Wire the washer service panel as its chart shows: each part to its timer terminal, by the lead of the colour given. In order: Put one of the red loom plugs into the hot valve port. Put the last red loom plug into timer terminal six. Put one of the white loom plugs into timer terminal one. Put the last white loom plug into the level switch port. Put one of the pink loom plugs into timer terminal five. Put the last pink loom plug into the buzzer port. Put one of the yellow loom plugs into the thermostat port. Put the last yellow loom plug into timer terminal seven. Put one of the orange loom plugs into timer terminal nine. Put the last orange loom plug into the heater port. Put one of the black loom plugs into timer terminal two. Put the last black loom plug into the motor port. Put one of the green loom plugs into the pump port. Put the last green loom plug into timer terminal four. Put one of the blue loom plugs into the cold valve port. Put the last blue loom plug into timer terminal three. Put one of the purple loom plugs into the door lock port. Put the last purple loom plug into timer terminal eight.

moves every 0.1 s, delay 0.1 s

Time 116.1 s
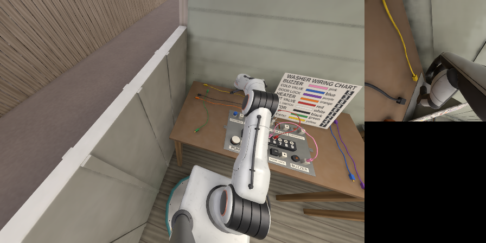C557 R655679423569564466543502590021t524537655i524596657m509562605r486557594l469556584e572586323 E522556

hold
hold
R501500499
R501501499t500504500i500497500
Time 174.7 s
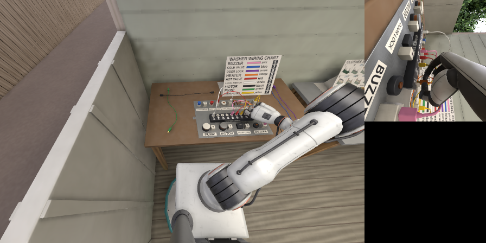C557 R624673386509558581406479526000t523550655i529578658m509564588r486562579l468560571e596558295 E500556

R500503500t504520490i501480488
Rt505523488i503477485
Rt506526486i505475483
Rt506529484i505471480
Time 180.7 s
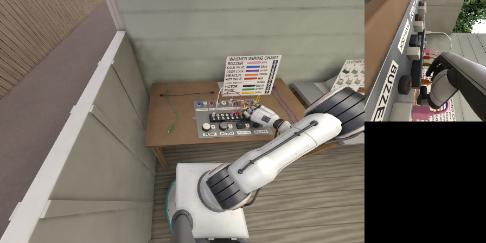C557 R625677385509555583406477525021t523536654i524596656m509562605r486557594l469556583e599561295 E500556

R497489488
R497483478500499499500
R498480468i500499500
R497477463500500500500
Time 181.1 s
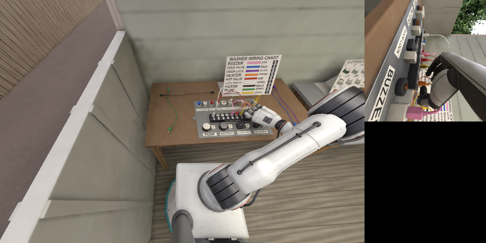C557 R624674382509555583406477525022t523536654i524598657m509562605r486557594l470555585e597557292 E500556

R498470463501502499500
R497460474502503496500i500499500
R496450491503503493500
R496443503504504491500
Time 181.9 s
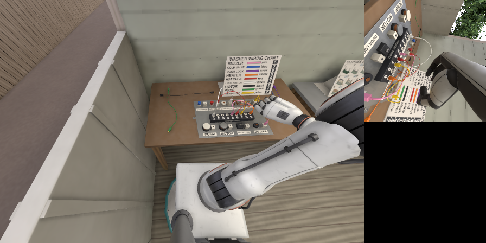C557 R623635368525545585406492532022t523536654i524597657m509562605r486557594l470555585e569534274 E500556

R499482504503501496500
R500493502502500498500
hold
hold
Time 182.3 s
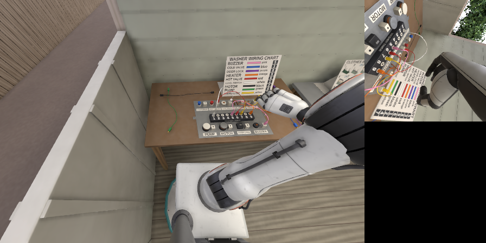C557 R623625369529540587406497533022t523536654i524597657m509562605r486557594l470555585e561532271 E500556

R499500500
hold
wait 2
R500500500
hold
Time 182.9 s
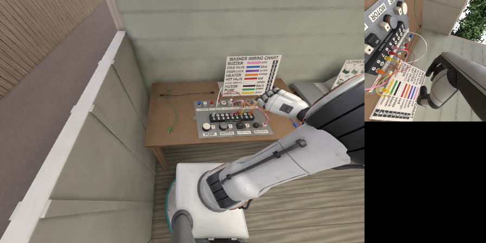C557 R623625370529540587406497533022t523536654i524597657m509562605r486557594l470555585e562532271 E500556

R499500500
R499500500
hold
B501499500
B506492500
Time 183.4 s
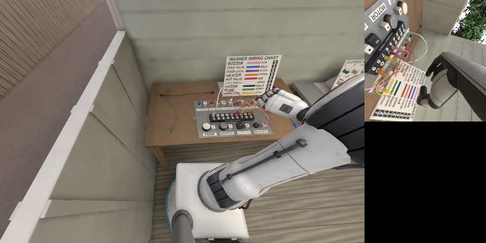C557 R623625370529540587406497533022t523536654i524597657m509562605r486557594l470555585e562532271 E500556

B514480500
B522468500
B528461500
B529460500
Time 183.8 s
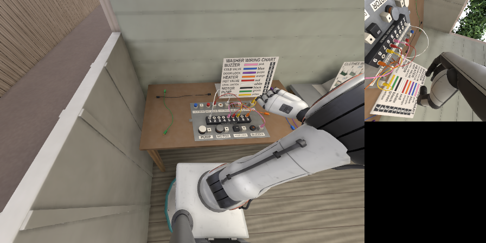C557 R623625370530540587406497533022t523536654i524597657m509562605r486557594l470555585e560532270 E500556

B525465500
B517475500
B508488500
hold
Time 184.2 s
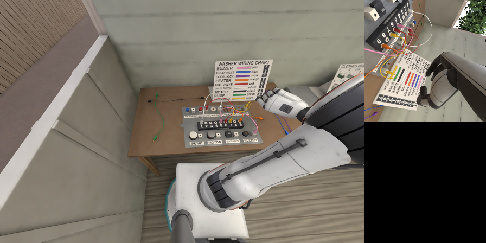C557 R622626370529540587406497533022t523536654i524597657m509562605r486557594l470555585e560532270 E500556

hold
hold
hold
hold
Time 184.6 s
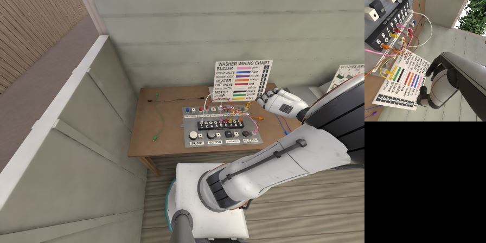C557 R623625370529540587406497533022t523536654i524597657m509562605r486557594l470555585e562532271 E500556

hold
hold
R502499501501501501500
R506500502501504502500
R508508503503509504500
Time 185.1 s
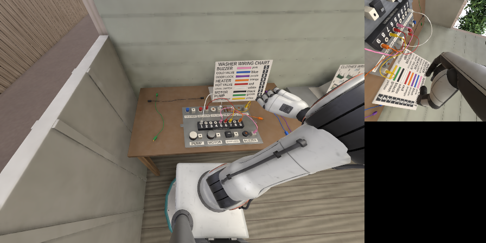C557 R623625370529540587406496534022t523536654i524597657m509562605r486557594l470555585e562532271 E500556

R507516503505514506500
R507522504506519507500
R507524505506523506500
R507526506504525505500
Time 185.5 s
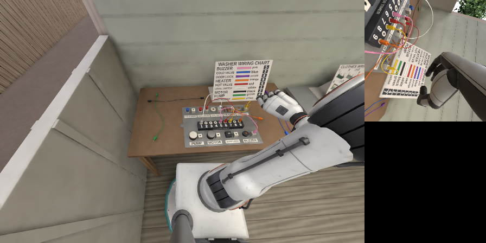C557 R627630371540538583413487548022t523536654i524597657m509562605r486557594l470555585e564533272 E500556

R508527506501526504500
R509528506498526503500
R510529507495526502500
R510528507493525502500
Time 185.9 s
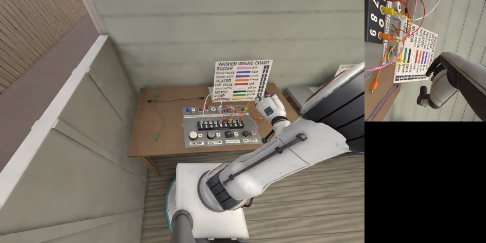C557 R633641374566539565438479575022t523536654i524597657m509562605r486557594l470555585e564533277 E500556

R510528508492523503500
R511528508491522504500
R513528509490522506500
R514530509491522508500
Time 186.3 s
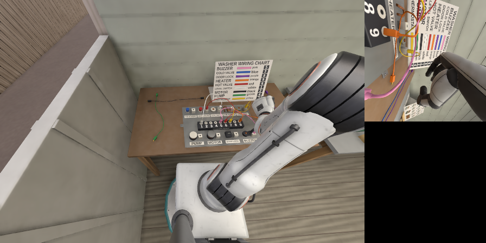C557 R640654375582547533470486594022t523536654i524597657m509562605r486557594l470555585e563535286 E500556

R514531509492520510500
R512532508494516510500
R510530507497512508500
R506527504499506504500
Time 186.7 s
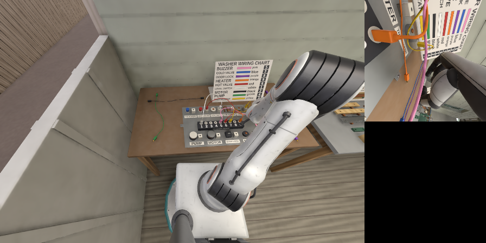C557 R647669377580560500502498600022t523536654i524597657m509562605r486557594l470555585e566541298 E500556

R501520501
R499511499
hold
R500499499500500500500
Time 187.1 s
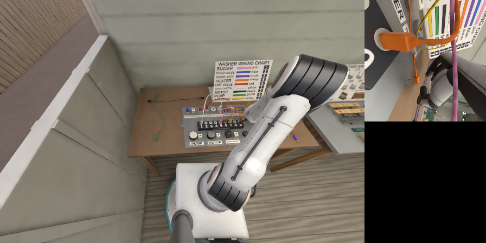C557 R649680378576564492511500599022t523536654i524597657m509562605r486557594l470555585e569546305 E500556

hold
hold
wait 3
R499498499
hold
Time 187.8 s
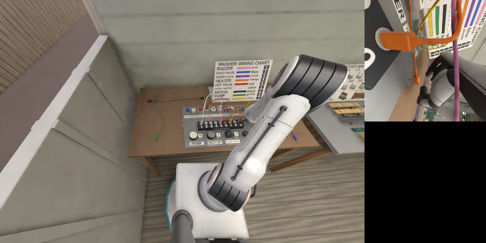C557 R649680378576564492511500599022t523536654i524597657m509562605r486557594l470555585e569546305 E500556

hold
hold
R500506499t501505501i501495500
R500512499500501500500
R500515499t501504500i501494500
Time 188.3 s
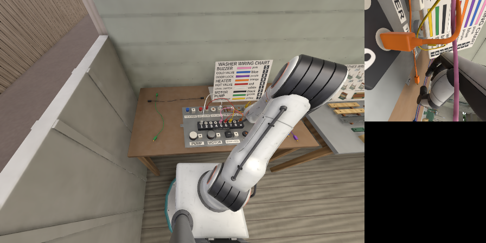C557 R649680378576564492510500599021t524537654i524597657m509562605r486557594l470555585e570547306 E500556

R500514500i500494500
R500512499t500501500i500494500
R499508499t500502500i501494500
Rt500503500i501494499
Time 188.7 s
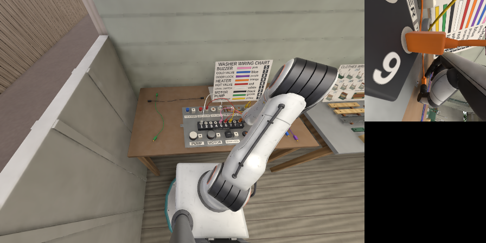C557 R649687378576564491511500599012t525542655i525589657m509561605r486557594l470555585e572551309 E500556

R499504498t501504500i501494500
Rt501504500i501494499
Rt501504500i501494499
Rt500504500i501494499
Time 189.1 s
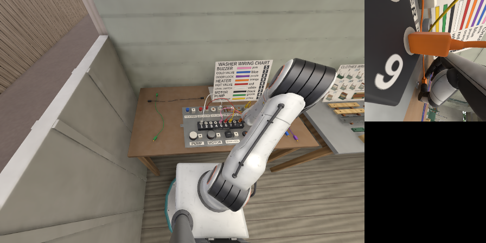C557 R649687379576564492511500599007t524545655i525585657m509561605r486557594l470555585e572551310 E500556

Rt500504500i501494500
Rt500504500
R499504496t501504498i501495497r500500499l500500499
R499501496t502514493i503485491m500500496r500500496l500501497
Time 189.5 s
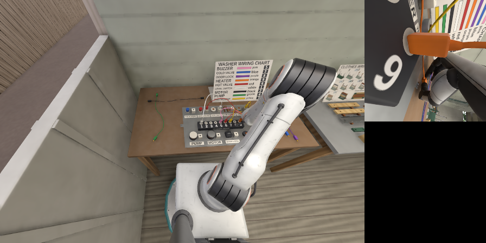C557 R649687379576564492511499599002t524549655i526582658m509561605r486557594l470555585e572551310 E500556

R499496497t504523487i505477485l501501496
R499486498t504525486i505476485m500500495r500500496l501501496
R500480499t503523488i504478488m500500495r500500496l501501496
R500486499t503519491i504482491r500500496
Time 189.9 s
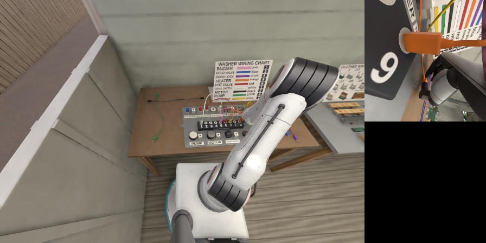C557 R649685378576564491511500599000t524550654i526580656m509562601r486557590l470556581e571549308 E500556

R500495499t503514493i503486493m500500496r500501496l501501497
Rt503512494i502489494m500500496r500501496l500501497
Rm500500496r500501496l500501497
R499497499m500500496r500501496l500501497
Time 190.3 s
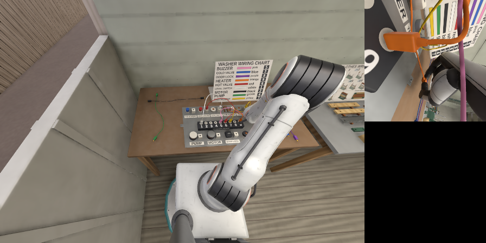C557 R649682378576564491511500599000t524550655i527580656m509562595r486558585l470558576e570547306 E500556

R499488499m500501496l500501497
R497478500500500501500r499502498l500501498
R491473503500499506500t503514493i503488494m500502498r499502498
R484472506499496512500t502513493i502489494
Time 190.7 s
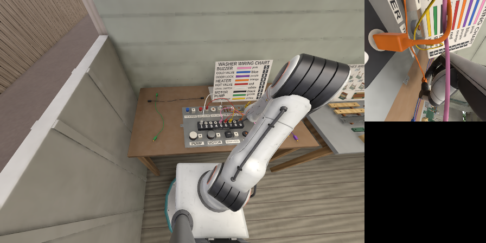C557 R648677378576565491511500599000t524550655i526580656m509563590r486559581l469559573e568544303 E500556

R481473508497494517500t503515492i502486493r500502499
R481475508496493520500t503518491i502484491
R482478508495491521500t504521489i504482489
R483480507494490522500t504523487i504479487
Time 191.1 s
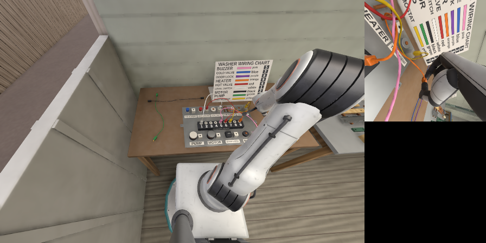C557 R641668381563577493504505600000t524550655i526580656m509564589r486561580l469559572e562537292 E500556

R483481508493489523500t505526485i505477485
R483483509493489523500t505527484i505476484
R483487509492489523500
R483490509491488524500
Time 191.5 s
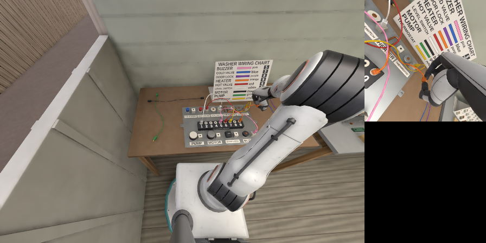C557 R631660385533594492483514598000t523550655i527580656m509564589r486561579l469559572e565538291 E500556

R482493509491488525500
R482495510491488525500
R481498511491488526500
R480500511491488526500
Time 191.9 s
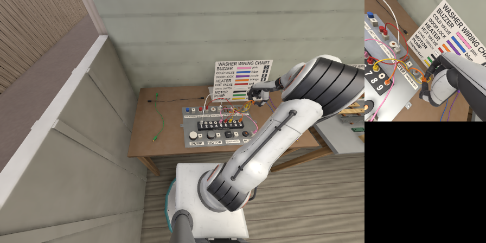C557 R621657389502598482460517590000t523550655i527580656m509564589r486561579l469559572e575547301 E500556

R480503511491489526500
R479506511491491525500
R477511512492493523500
R476516512493494522500
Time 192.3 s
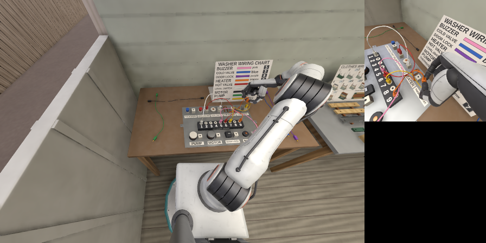C557 R611657393471590468440509580000t523550654i527580656m509564589r486561579l469559572e588567316 E500556

R478524512495495517500
R485534512
R487534507
R485523499500501501500
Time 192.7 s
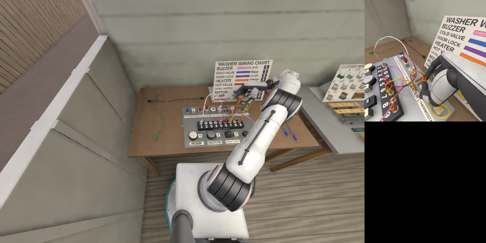C557 R602665398455579459433500575000t523550654i527580656m509564589r486561579l469559572e593590326 E500556

R486510494499501501500
R492502496
Rt506526485i504477486
Rt506522488i504481489m500501498r499501498l500501499
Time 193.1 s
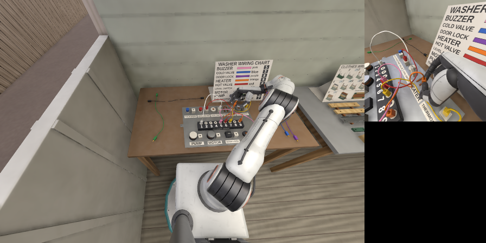C557 R597673398453578458434500575000t523550654i527580656m509564589r486561579l469559572e592589327 E500556

Rt505518491i502485492m500501497r499501497l500501498
R499501499501500500500t504514493i502489494
R499505499503500501500t504513493i502490495m501500500r500501500
R499507499503500502500m500500502r500500501l501499501
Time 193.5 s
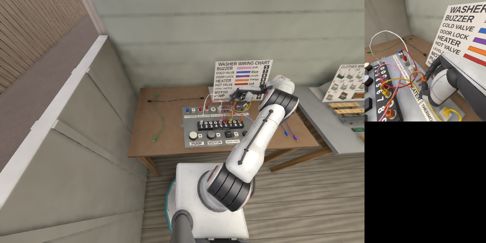C557 R597674398453578459434500575001t524550655i526580657m509565586r485562577l468561570e592589327 E500556

R499506499
R499504499
R499504499
R499504499
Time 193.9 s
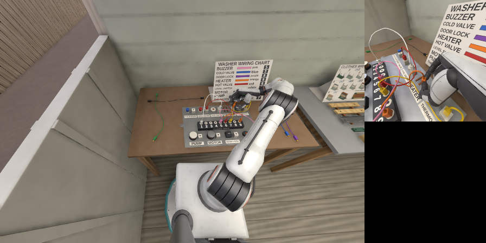C557 R596677398452578461434497575001t525550655i526580657m509565588r486562578l469560571e592591327 E500556

hold
Rt502514492i502488494m500499501r500500501l501500501
Rt503517491i503486493
Rt503520489i503483491
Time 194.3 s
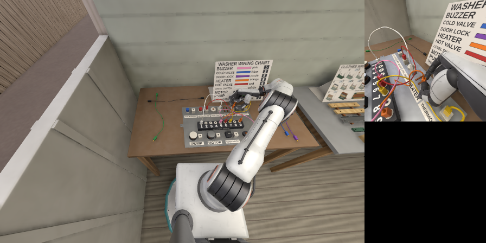C557 R596678398452578461434497575001t525550654i526580656m509565588r486561579l469560571e593591327 E500556

R500502499t504524487i504480488
R500505498t504526485i505478486
R500508497t504527484i505477485
R500510497
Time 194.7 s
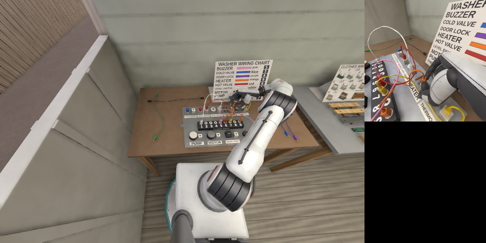C557 R596678398451578461434497575000t526550654i526580656m509564589r486561580l469560572e593592327 E500556

R500511497i505477486
R500508496
R500508496t502526486i505475485
hold
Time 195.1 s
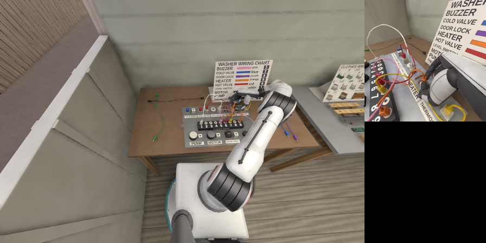C557 R597680399451578461434496575000t527550654i526580656m509564589r486561580l469560572e593593328 E500556

hold
R500504498
R500500499
R500498499
hold
R500498499
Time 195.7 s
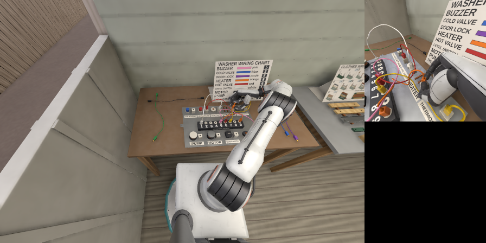C557 R596680398452578461434497575000t526550655i526579656m509564589r486561580l469560572e593593327 E500556

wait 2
Rt501514493i503487493
Rt501500500i500499500
Rt500499500i499501500
Rt500498500i499502500
